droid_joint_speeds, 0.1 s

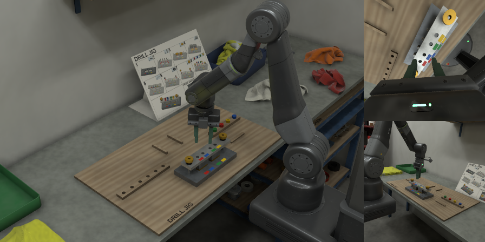R joints -15 29 107 0 44 69, 446 33 146, 0 0 -100, -81 -58 0, 39. Torso joints 481. Base. Camera -458 1136 1163, 56 -62 -55, -74 -68 0

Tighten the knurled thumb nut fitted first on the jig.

[0.22, 0.00, 0.01, 0.04, -0.05, -1.96, 0.65, 0.000, 0.000, 0.000, 0.00]
